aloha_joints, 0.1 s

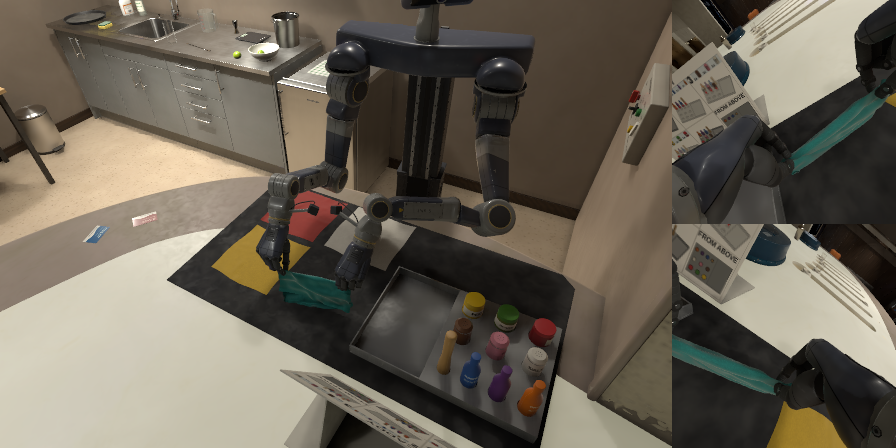R joints 23 19 -17 97 12 -77 2, 537 -237 108, 2 12 -99, 100 -7 1, 0, tips 15 38 124, 17 52 125, 7 45 63, -10 43 55, -22 42 50. L joints 10 50 -74 83 18 -72 63, 529 -57 109, 0 -12 -99, -99 11 -1, 0, tips 15 -37 124, 17 -52 124, 7 -45 63, -10 -43 56, -22 -42 51. Torso joints 791. Base. Camera 1193 233 989, -67 -31 -67, -38 92 -4
[0.175, 0.865, -1.286, 1.449, 0.314, -1.264, 1.093, 0.00, 0.015, -0.037, 0.124, 0.017, -0.052, 0.124, 0.007, -0.045, 0.063, -0.010, -0.043, 0.056, -0.022, -0.042, 0.051, 0.409, 0.336, -0.294, 1.685, 0.215, -1.345, 0.040, 0.00, 0.015, 0.038, 0.124, 0.017, 0.052, 0.125, 0.007, 0.045, 0.063, -0.010, 0.043, 0.055, -0.022, 0.042, 0.050, 0.791, 0.000, 0.000, 0.000]

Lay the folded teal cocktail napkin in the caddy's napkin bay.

[0.170, 0.877, -1.273, 1.464, 0.323, -1.292, 1.095, 0.00, 0.016, -0.044, 0.122, 0.018, -0.047, 0.122, 0.007, -0.045, 0.063, -0.010, -0.043, 0.056, -0.021, -0.042, 0.051, 0.405, 0.359, -0.293, 1.691, 0.222, -1.374, 0.044, 0.00, 0.016, 0.045, 0.122, 0.018, 0.047, 0.122, 0.007, 0.045, 0.063, -0.010, 0.043, 0.056, -0.022, 0.042, 0.050, 0.791, 0.000, 0.000, 0.000]
